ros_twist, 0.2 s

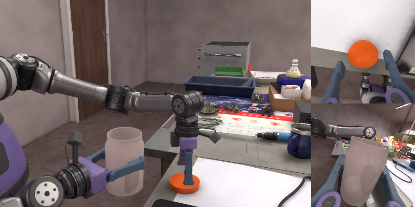R 494 88 929, 34 94 0, 94 -34 -3, 85. L 591 295 801, 0 0 -100, 41 -91 0, 100. Camera 774 -462 1240, -33 90 -28, 94 34 0

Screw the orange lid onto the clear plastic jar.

right_twist: {linear: {x: -0.003, y: -0.001, z: 0.001}, angular: {x: 0.00, y: -0.06, z: 0.00}}
right_gripper: {position: 0.076}
left_twist: {linear: {x: 0.000, y: 0.000, z: -0.002}, angular: {x: 0.00, y: 0.00, z: 0.00}}
left_gripper: {position: 0.100}
